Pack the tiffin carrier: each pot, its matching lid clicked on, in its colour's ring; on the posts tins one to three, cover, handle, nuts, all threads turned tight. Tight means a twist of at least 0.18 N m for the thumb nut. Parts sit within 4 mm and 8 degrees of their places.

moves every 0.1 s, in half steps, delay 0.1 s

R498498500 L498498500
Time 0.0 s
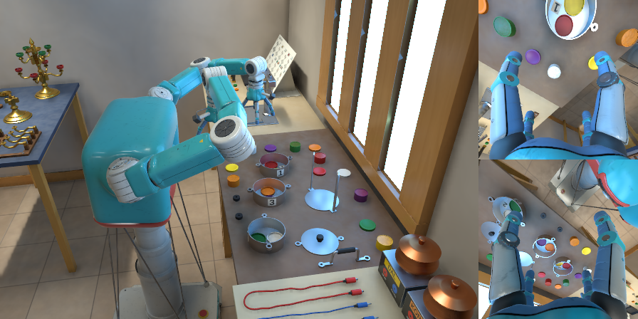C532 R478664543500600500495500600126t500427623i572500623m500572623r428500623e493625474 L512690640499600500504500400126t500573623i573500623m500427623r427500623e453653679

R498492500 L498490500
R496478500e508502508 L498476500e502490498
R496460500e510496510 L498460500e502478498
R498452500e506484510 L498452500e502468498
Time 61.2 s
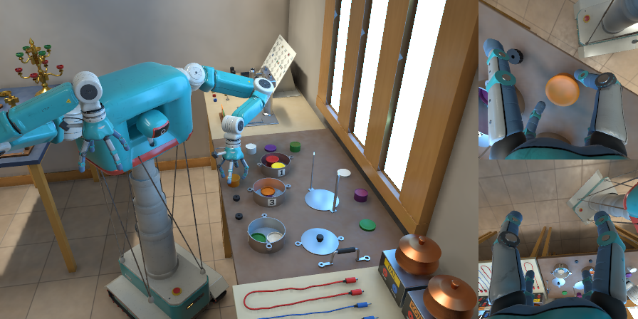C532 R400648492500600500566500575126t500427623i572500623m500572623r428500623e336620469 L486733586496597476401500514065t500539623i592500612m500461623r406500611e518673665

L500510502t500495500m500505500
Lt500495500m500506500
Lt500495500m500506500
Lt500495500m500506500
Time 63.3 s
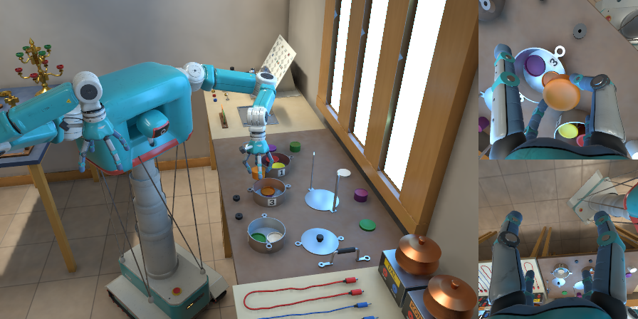C532 R400648492500600500566500575126t500427623i572500623m500572623r428500623e336620469 L512719574501597476400499495049t500532623i585500618m500469622r418500619e522664658

L525508489r502500501
hold
L498498502
L498498502
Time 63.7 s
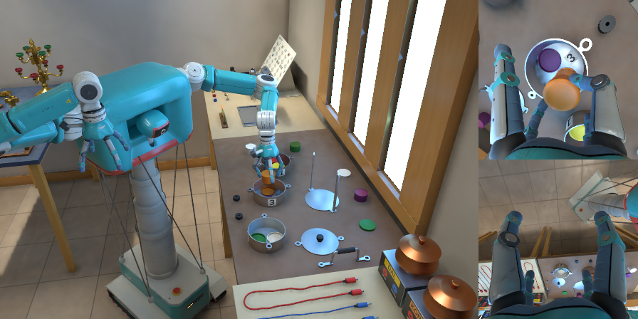C532 R400649492500600500566500575126t500427623i572500623m500572623r428500623e336620469 L521721570503597475401500488049t500532623i585500618m500469622r422500621e522665656

hold
hold
hold
L498512502504500500500
L498526502506500502500
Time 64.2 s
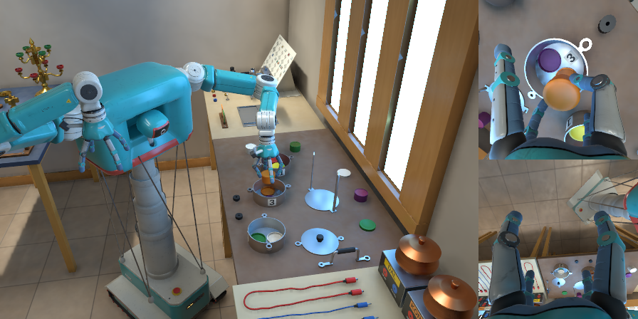C532 R400649492500600500566500575126t500427623i572500623m500572623r428500623e336620469 L521721570503597475401500488049t500532623i585500618m500469622r422500621e522665656

L498536502
L498540502502500500500
L498536502
L498526500
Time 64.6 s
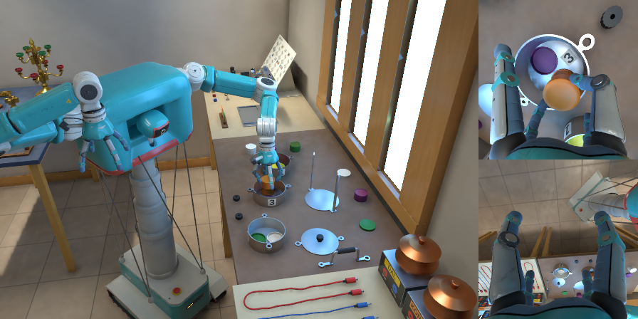C532 R400649492500600500566500575126t500427623i572500623m500572623r428500623e336620469 L521729571502598479401499488049t500532623i585500618m500469622r423500621e521669654

L500520500
L500514500t500489497m500515496r501500500
L500506500t500496499m500505499r501500500
Lt500501500m500499500r499500500
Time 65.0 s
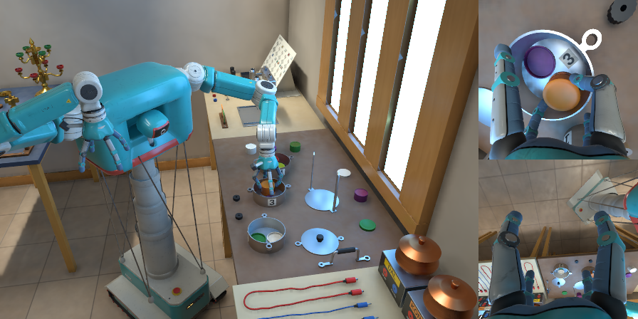C532 R400649492500600500566500575126t500427623i572500623m500572623r428500623e336620469 L521734570502598479401500488050t500532623i585500618m500469623r423500621e520672654

Lt500502500m500498500r499500500
Lt500503500m500497500
Lt500503500m500497500
hold
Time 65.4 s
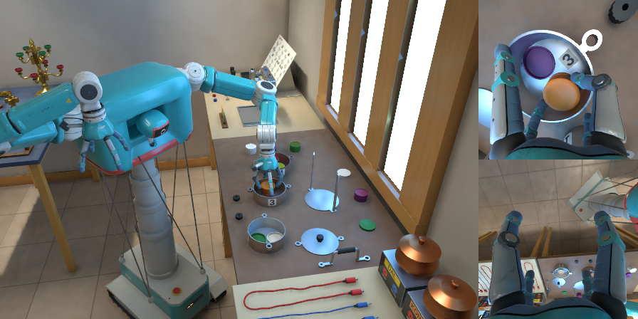C532 R400649492500600500566500575126t500427623i572500623m500572623r428500623e336620469 L521734570502598479401500488055t500534623i585500618m500466623r422500621e520672654

Lm500498500
hold
Lm500498499
hold
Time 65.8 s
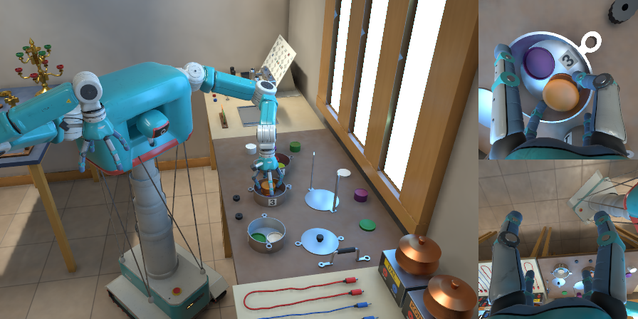C532 R400649492500600500566500575126t500427623i572500623m500572623r428500623e336620469 L521734570502598478401500488059t500536623i585500618m500464623r422500621e520672654

hold
hold
Lt500501500
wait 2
L498484502m500499501
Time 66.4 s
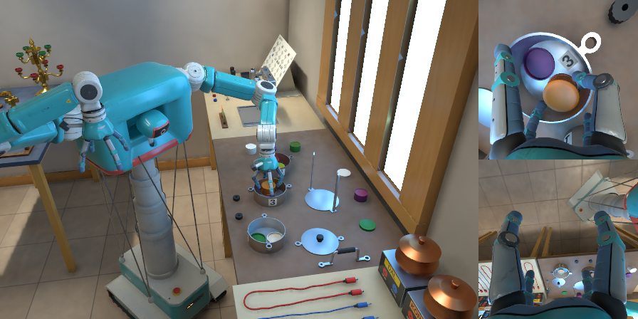C532 R400649492500600500566500575126t500427623i572500623m500572623r428500623e336620469 L521734570502598478401500488060t500536623i585500618m500463622r422500621e520672654

L498470502
L498462500i504500497r494500497
L498464502i507500494r490500494
L494466508r491500494
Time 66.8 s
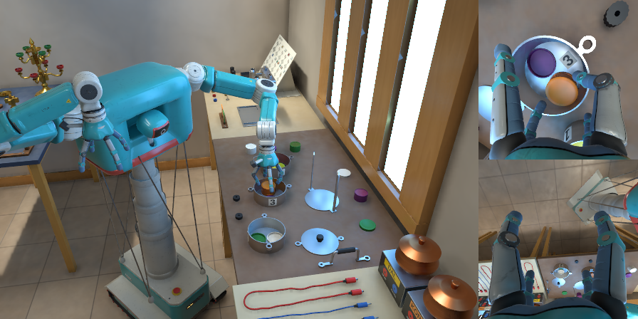C532 R400649492500600500566500575126t500427623i572500623m500572623r428500623e336620469 L521729570502598478401500488061t500537623i585500617m500462623r421500621e521670654

L487466513r489500491
L479472519i504500497r490500492
L475480521i505500496
L483490515i509500492
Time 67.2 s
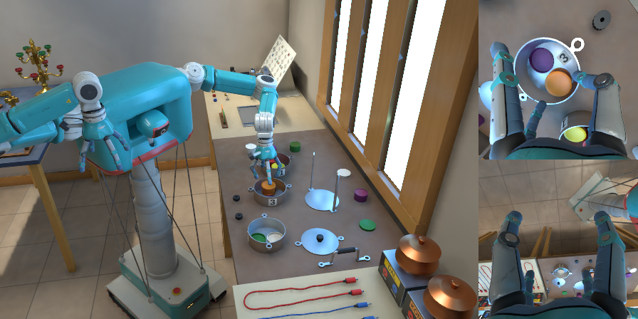C532 R400649492500600500566500575126t500427623i572500623m500572623r428500623e336620469 L518723573502598478401500488061t500537623i588500615m500462623r409500612e521666657

Li508500494r498500498
hold
Li503500497r499500499
Lt500501500
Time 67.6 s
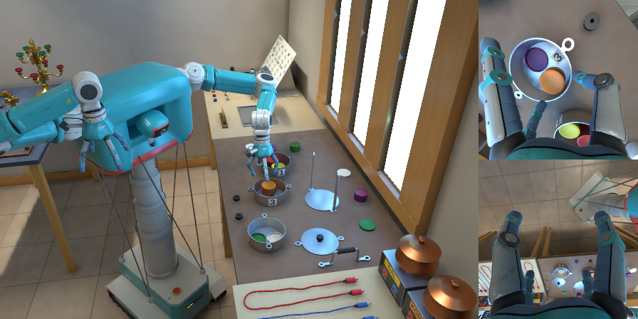C532 R400649492500600500566500575126t500427623i572500623m500572623r428500623e336620469 L516722575502598478401500488061t500537623i594500611m500462623r405500609e521665658

Lt500506502i498500502m500495502r503500503
Lt500517503i490500507m500484503r510500508
Lt500527501i482500512m500473501r518500512
Lt500525499i480500512m500471498r520500512
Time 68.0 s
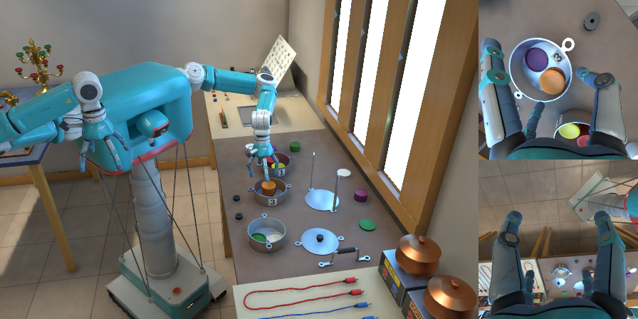C532 R400649492500600500566500575126t500427623i572500623m500572623r428500623e336620469 L516722575502598479401500488082t500548626i590500613m500453626r409500613e521665658

Lt500520497m500479497r515500508
Li492500504
hold
Lt500501500
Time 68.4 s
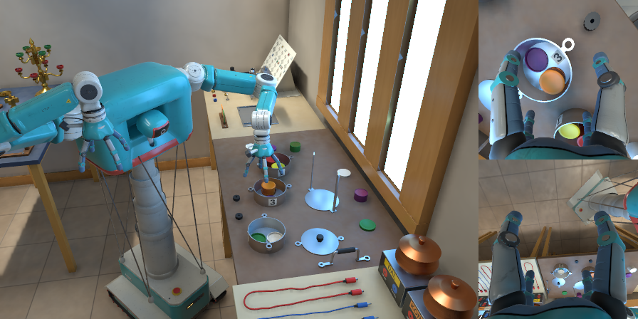C532 R400649492500600500566500575126t500427623i572500623m500572623r428500623e336620469 L516722575502598479401500488126t500572623i574500623m500428623r426500623e521665658

L498498502t500495500i495500500m500504500r505500500
L494496502t500487500i487500500m500512500r512500500
L488492503i488500500m500512500r512500500
L486490503t500491500i489500500m500511500r511500500
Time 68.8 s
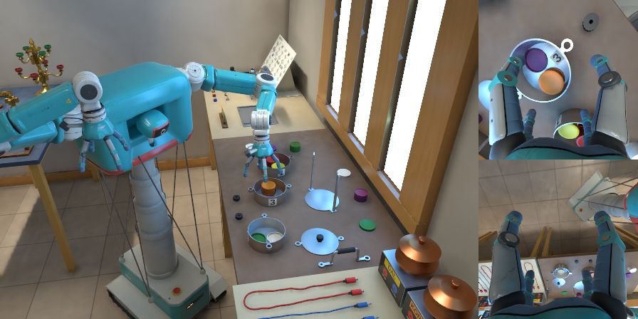C532 R400649492500600500566500575126t500427623i572500623m500572623r428500623e336620469 L516722575502598478401500488121t500567624i568500624m500433624r433500624e521665658

L486490503t500494500i489500500m500511500r511500500
L486492505t500495500i489500500m500511500r511500500
L484492505t500495500i489500500m500511500r511500500
L482490505t500494500i489500500m500511500r511500500
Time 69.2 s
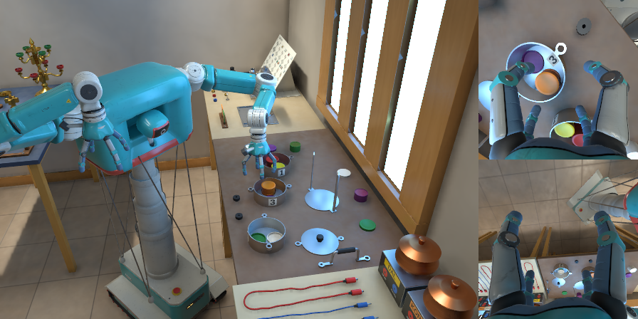C532 R400649492500600500566500575126t500427623i572500623m500572623r428500623e336620469 L512720576502598479401500488094t500556624i552500623m500449624r448500623e521665659

L482488503t500493500i488500500m500511500r511500500
L480488503t500492500i495500500m500504500r505500500
L478488505t500491500i495500500m500505500r505500500
L478488507t500491500i497500500r504500500
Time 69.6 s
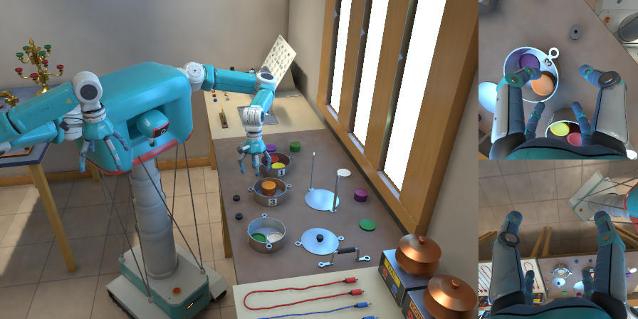C532 R400649492500600500566500575126t500427623i572500623m500572623r428500623e336620469 L508718576502598478401500488076t500547624i541500623m500458624r458500623e521665659

L478488505t500501499i496500499m500504499
L480488505t500496499i489500498m500511498r511500498
L482488505t500498499i498500499m500503499r503500499
L484490503t500491499i492500499m500508499r508500498
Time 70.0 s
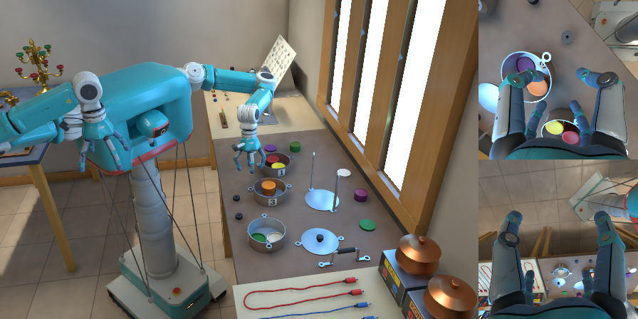C532 R400649492500600500566500575126t500427623i572500623m500572623r428500623e336620469 L504716577502598478401500488063t500542623i534500622m500465622r465500623e522664659

L486492503t500497501i504500501m500496501r495500501
L486494503t500499501r495500501
L488494503
L488492503m500497500
